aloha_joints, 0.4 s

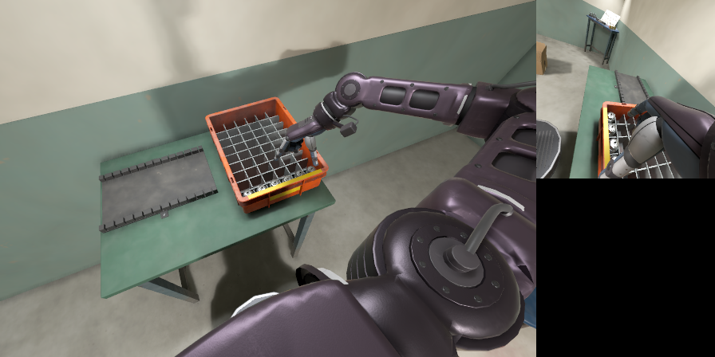R joints 87 90 -101 112 118 -52 -34, 365 -292 228, -20 17 -97, 68 73 -1, 61, tips 13 -10 103, 13 89 104, 6 37 63, -9 34 55, -18 33 50. Torso joints 774. Base. Head -33 56. Camera 110 -42 663, 47 -30 -83, -55 -84 0
[1.524, 1.573, -1.763, 1.961, 2.057, -0.908, -0.593, 0.75, 0.013, -0.010, 0.103, 0.013, 0.089, 0.104, 0.006, 0.037, 0.063, -0.009, 0.034, 0.055, -0.018, 0.033, 0.050, 0.774, 0.000, 0.000, 0.000, -0.579, 0.976]

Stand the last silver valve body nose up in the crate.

done
